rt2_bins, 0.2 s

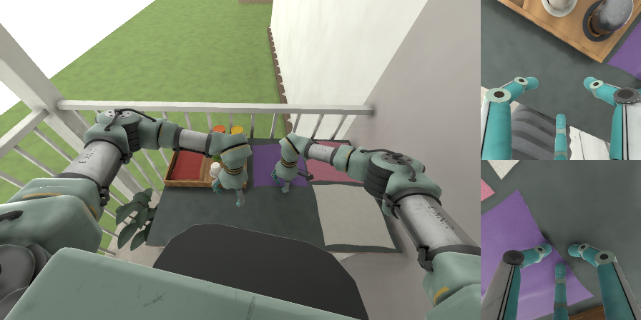R 535 -88 16, -3 -6 -100, -63 77 -2, 31, tips 0 -26 148, 19 11 146, -19 10 146. L 405 107 113, -1 5 -100, 93 -36 -3, 81, tips 0 49 147, 42 -24 147, -42 -24 147. Base. Head 12 52. Camera 97 15 707, 61 12 -79, 20 -98 0

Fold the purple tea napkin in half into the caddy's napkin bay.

0 124 128 128 128 128 128 183 128 129 127 128 128 128 128 128 128 128 128 128 128 128 128 109 128 128 128 128 128 128 128 128 128 128 128 128 128 128
